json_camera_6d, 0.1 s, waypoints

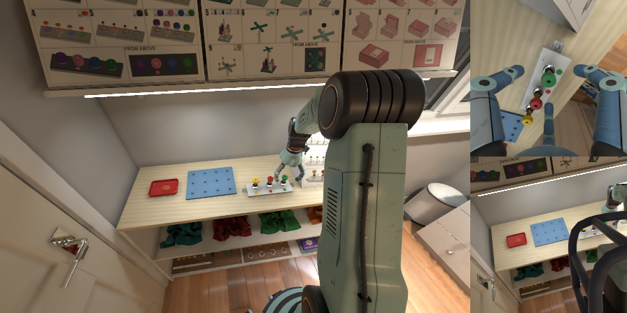R 234 83 767, 0 74 67, 3 67 -74, 88, tips 0 -51 147, 45 26 147, -45 27 147. Base. Head -25 42. Camera 666, 0 -74 -67
{"arm": {"position": [0.234, 0.083, 0.767], "rotation": [0.999, -0.018, 0.026, 0.032, 0.671, -0.741], "gripper": 0.088, "thumb": [0.000, -0.051, 0.147], "index": [0.045, 0.026, 0.147], "middle": [-0.045, 0.027, 0.147]}, "base": [0.000, 0.000, 0.000], "head": [-0.435, 0.732]}

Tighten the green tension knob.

{"arm": {"position": [0.233, 0.072, 0.755], "rotation": [0.999, -0.018, 0.026, 0.031, 0.670, -0.742], "gripper": 0.088, "thumb": [0.000, -0.052, 0.147], "index": [0.046, 0.026, 0.147], "middle": [-0.045, 0.027, 0.147]}, "base": [0.000, 0.001, 0.001], "head": [-0.429, 0.732]}
